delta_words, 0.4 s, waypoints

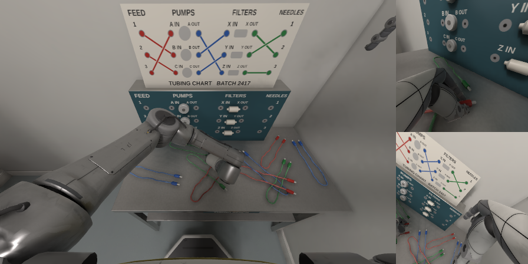R 381 74 276, 0 100 0, 0 0 100, 73, tips 9 -10 133, 17 112 134, 7 47 80, -11 44 71. L 112 670 432, 33 80 50, 83 0 -55, 2, tips 16 -38 134, 17 -63 135, 7 -49 68, -11 -47 60. Base. Head 0 46. Camera 686, 0 72 69, 100 0 0

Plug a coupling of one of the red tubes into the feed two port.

R right 0 open 1t500500500i500500501m500500500r500500500 L left 1 up 23 tipaway 2 tipright 1 close 2t503471488i505529486m500500499r500500500 B500500500
